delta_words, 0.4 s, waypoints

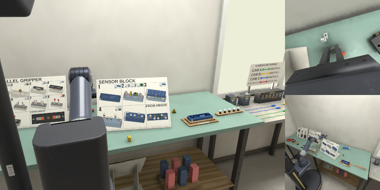R -378 536 1274, -15 90 40, 94 0 35, 19. Base. Camera 586, 0 35 94, 100 1 0

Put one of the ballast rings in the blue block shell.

R left 1 up 63 near 53 close 19 B500500501
